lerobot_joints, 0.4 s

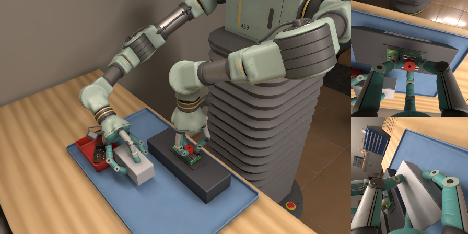R joints 59 19 -63 55 -86 74 -99, 607 6 81, -1 86 -52, 0 -52 -86, 51, tips 0 -21 146, 34 21 146, -34 21 146. L joints 102 21 -121 105 -105 73 -169, 467 85 104, 0 0 -100, -67 75 0, 24, tips 0 20 146, 13 -15 146, -18 -8 147. Torso joints 409. Base. Camera 882 572 725, -47 -62 -62, -77 63 -4
{"right_j1.pos": 59.3, "right_j2.pos": 19.1, "right_j3.pos": -62.7, "right_j4.pos": 54.5, "right_j5.pos": -85.8, "right_j6.pos": 73.6, "right_j7.pos": -98.8, "right_grip.pos": 36, "right_thumb_x.pos": 0.0, "right_thumb_y.pos": -21.2, "right_thumb_z.pos": 146.3, "right_index_x.pos": 34.0, "right_index_y.pos": 20.6, "right_index_z.pos": 146.3, "right_middle_x.pos": -34.3, "right_middle_y.pos": 20.9, "right_middle_z.pos": 146.1, "left_j1.pos": 101.9, "left_j2.pos": 20.8, "left_j3.pos": -120.7, "left_j4.pos": 104.5, "left_j5.pos": -105.4, "left_j6.pos": 72.7, "left_j7.pos": -168.9, "left_grip.pos": 17, "left_thumb_x.pos": 0.0, "left_thumb_y.pos": 20.2, "left_thumb_z.pos": 146.2, "left_index_x.pos": 13.2, "left_index_y.pos": -14.7, "left_index_z.pos": 145.7, "left_middle_x.pos": -18.2, "left_middle_y.pos": -8.1, "left_middle_z.pos": 146.6, "t1.pos": 409.2, "forward.pos": 0.0, "left.pos": 0.0, "turn_left.pos": 0.0}

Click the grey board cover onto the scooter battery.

{"right_j1.pos": 59.3, "right_j2.pos": 19.1, "right_j3.pos": -62.7, "right_j4.pos": 54.4, "right_j5.pos": -85.8, "right_j6.pos": 73.7, "right_j7.pos": -98.8, "right_grip.pos": 26, "right_thumb_x.pos": 0.0, "right_thumb_y.pos": -14.3, "right_thumb_z.pos": 144.0, "right_index_x.pos": 14.0, "right_index_y.pos": 14.1, "right_index_z.pos": 140.5, "right_middle_x.pos": -15.3, "right_middle_y.pos": 14.9, "right_middle_z.pos": 141.1, "left_j1.pos": 102.0, "left_j2.pos": 20.9, "left_j3.pos": -120.6, "left_j4.pos": 104.5, "left_j5.pos": -105.3, "left_j6.pos": 72.9, "left_j7.pos": -169.2, "left_grip.pos": 21, "left_thumb_x.pos": 0.0, "left_thumb_y.pos": 23.6, "left_thumb_z.pos": 146.2, "left_index_x.pos": 16.2, "left_index_y.pos": -15.1, "left_index_z.pos": 145.7, "left_middle_x.pos": -20.1, "left_middle_y.pos": -9.1, "left_middle_z.pos": 146.6, "t1.pos": 409.2, "forward.pos": 0.1, "left.pos": -0.1, "turn_left.pos": 0.0}
